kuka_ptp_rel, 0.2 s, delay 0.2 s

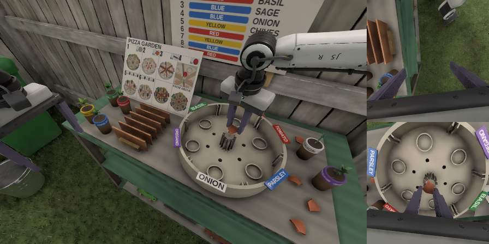R joints 110 41 -111 104 -84 81 -70, 476 -214 146, 8 -9 -99, 77 64 0, 32. L joints 125 62 -124 108 -76 83 -76, 427 327 170, 0 0 -100, -90 44 0, 128. Torso joints 373. Base. Head -5 46. Camera 150 -7 524, 69 -6 -72, -9 -100 0

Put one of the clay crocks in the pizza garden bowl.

R: PTP_REL {A1 -2.49, A2 -1.48, A3 -2.78, A4 2.43, A5 -3.35, A6 -3.90, A7 6.03}
R: GRIP(0.0)
L: PTP_REL {A1 -0.02, A2 -0.01, A3 -0.01, A4 0.05, A5 -0.03, A6 -0.03, A7 0.05}
